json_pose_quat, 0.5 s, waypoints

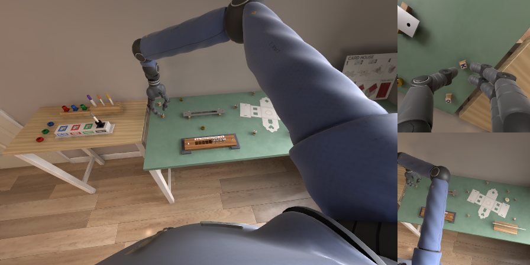R 840 134 858, -5 2 -100, -51 86 4, 25, tips 0 -24 177, 15 23 178, -15 22 178. Base. Camera 133 -12 1483, 62 -8 -78, -14 -99 0
{"arm": {"position": [0.840, 0.134, 0.858], "rotation": [0.020, 0.265, -0.964, -0.017], "gripper": 0.025, "thumb": [0.000, -0.024, 0.177], "index": [0.015, 0.023, 0.178], "middle": [-0.015, 0.022, 0.178]}, "base": [0.000, 0.000, 0.000]}

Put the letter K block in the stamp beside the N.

{"arm": {"position": [0.841, 0.135, 0.828], "rotation": [0.017, 0.261, -0.965, -0.016], "thumb": [0.000, -0.025, 0.177]}}
